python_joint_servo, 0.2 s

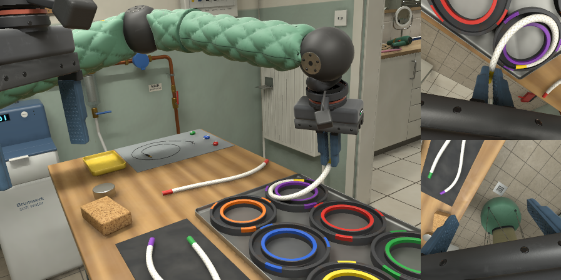R joints 91 27 -63 111 -79 115 -94, 641 -13 246, 0 0 -100, 0 -100 0, 110. L joints 111 41 -115 79 94 -86 106, 938 379 87, 7 22 -97, -95 32 0, 8. Torso joints 513. Camera 906 -298 363, -27 91 -32, 96 26 -8
right.servo_j([1.596, 0.474, -1.099, 1.937, -1.372, 2.011, -1.632])
right.gripper.move(0.110)
left.servo_j([1.938, 0.720, -2.007, 1.376, 1.649, -1.501, 1.847])
left.gripper.move(0.008)
torso.move(0.513)

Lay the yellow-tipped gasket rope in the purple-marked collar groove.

left.servo_j([1.936, 0.718, -2.013, 1.374, 1.644, -1.516, 1.931])
left.gripper.move(0.006)
